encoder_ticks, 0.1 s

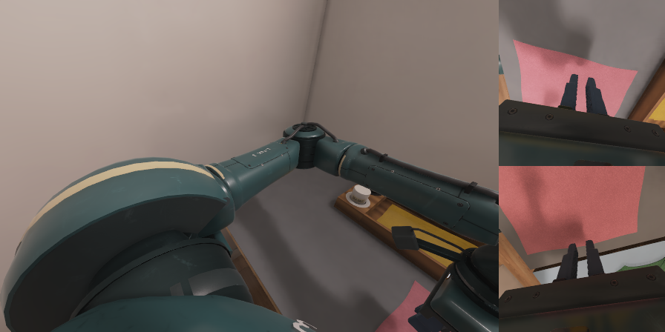R joints 110 61 -107 131 -83 84 -19, 341 -224 70, 1 0 -100, 100 -6 1, 15. L joints 88 13 -84 107 90 -96 2, 351 -21 69, -1 0 -100, 100 -5 -1, 15. Torso joints 279. Base. Camera 78 73 423, 45 68 -58, 83 -56 0
3301,2748,829,3537,1105,3008,1834,15,3048,2193,1097,3271,3075,952,2067,15,279,0,0,2048

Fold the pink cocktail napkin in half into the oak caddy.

3284,2756,820,3545,1087,2995,1840,54,3035,2194,1086,3274,3062,960,2065,53,279,0,0,2048
